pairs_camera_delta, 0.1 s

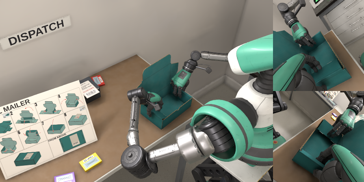R 231 19 1568, -1 73 69, -71 48 -51, 3, tips 14 35 123, 23 53 125, 5 53 125, -11 43 56, -22 42 51. L 87 100 1459, 2 70 72, -68 54 -50, 42, tips 15 -17 124, 24 -74 125, 6 -74 126, -10 -40 66, -21 -39 59. Base. Camera 1137, 1 -72 -69

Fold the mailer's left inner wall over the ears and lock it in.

R: position x=+0 y=+0 z=+1 grip=-3 thumb thumb_x=+6 thumb_y=+40 thumb_z=-23 index index_x=-5 index_y=-22 index_z=-12 middle middle_x=+0 middle_y=-16 middle_z=-9 ring ring_x=+0 ring_y=+0 ring_z=+0 little little_x=+1 little_y=-1 little_z=+0 | L: position x=+0 y=+1 z=+2 rotation rx=-1.6 ry=-1.4 rz=+1.2 grip=-15 thumb thumb_x=-1 thumb_y=-3 thumb_z=+0 index index_x=+0 index_y=+1 index_z=+0 middle middle_x=+0 middle_y=+1 middle_z=+0 ring ring_x=+0 ring_y=+0 ring_z=-1 little little_x=+0 little_y=+0 little_z=+0 | base forward=+0 left=+0 turn_left=+0.0
